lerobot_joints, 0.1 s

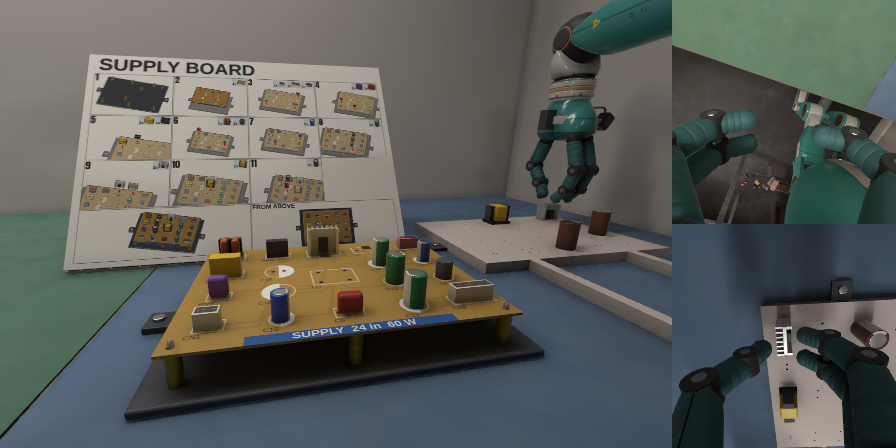R joints 108 70 -84 42 -77 87 -4, 631 -491 65, 0 0 -100, -100 0 0, 22, tips 0 -20 146, 12 19 147, -12 19 147. L joints 85 131 -32 141 -49 88 -30, 272 326 202, 0 1 -100, 28 -96 -1, 43, tips 0 31 130, 12 -29 130, -12 -29 131. Torso joints 377. Base. Head -11 15. Camera 186 -18 148, 95 -19 -26, -19 -98 0
{"right_j1.pos": 108.4, "right_j2.pos": 69.9, "right_j3.pos": -84.2, "right_j4.pos": 41.9, "right_j5.pos": -77.4, "right_j6.pos": 87.4, "right_j7.pos": -4.1, "right_grip.pos": 17, "right_thumb_x.pos": 0.0, "right_thumb_y.pos": -19.7, "right_thumb_z.pos": 145.9, "right_index_x.pos": 11.5, "right_index_y.pos": 19.3, "right_index_z.pos": 146.9, "right_middle_x.pos": -11.5, "right_middle_y.pos": 18.9, "right_middle_z.pos": 146.9, "left_j1.pos": 85.2, "left_j2.pos": 130.7, "left_j3.pos": -31.9, "left_j4.pos": 140.7, "left_j5.pos": -48.6, "left_j6.pos": 88.0, "left_j7.pos": -30.1, "left_grip.pos": 34, "left_thumb_x.pos": 0.0, "left_thumb_y.pos": 31.0, "left_thumb_z.pos": 129.8, "left_index_x.pos": 11.5, "left_index_y.pos": -29.3, "left_index_z.pos": 130.5, "left_middle_x.pos": -11.5, "left_middle_y.pos": -29.4, "left_middle_z.pos": 130.5, "t1.pos": 377.0, "forward.pos": 0.0, "left.pos": 0.0, "turn_left.pos": 0.0, "pan.pos": -11.2, "tilt.pos": 15.1}

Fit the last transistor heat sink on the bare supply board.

{"right_j1.pos": 107.2, "right_j2.pos": 69.4, "right_j3.pos": -84.1, "right_j4.pos": 41.6, "right_j5.pos": -77.3, "right_j6.pos": 86.2, "right_j7.pos": -4.1, "right_grip.pos": 17, "right_thumb_x.pos": 0.0, "right_thumb_y.pos": -19.0, "right_thumb_z.pos": 145.7, "right_index_x.pos": 11.5, "right_index_y.pos": 19.0, "right_index_z.pos": 146.8, "right_middle_x.pos": -11.5, "right_middle_y.pos": 19.0, "right_middle_z.pos": 146.9, "left_j1.pos": 85.2, "left_j2.pos": 130.8, "left_j3.pos": -31.9, "left_j4.pos": 140.7, "left_j5.pos": -48.6, "left_j6.pos": 88.0, "left_j7.pos": -30.2, "left_grip.pos": 34, "left_thumb_x.pos": 0.0, "left_thumb_y.pos": 30.9, "left_thumb_z.pos": 129.8, "left_index_x.pos": 11.5, "left_index_y.pos": -28.9, "left_index_z.pos": 130.4, "left_middle_x.pos": -11.5, "left_middle_y.pos": -29.1, "left_middle_z.pos": 130.8, "t1.pos": 376.9, "forward.pos": 0.0, "left.pos": 0.0, "turn_left.pos": 0.0, "pan.pos": -11.4, "tilt.pos": 15.2}
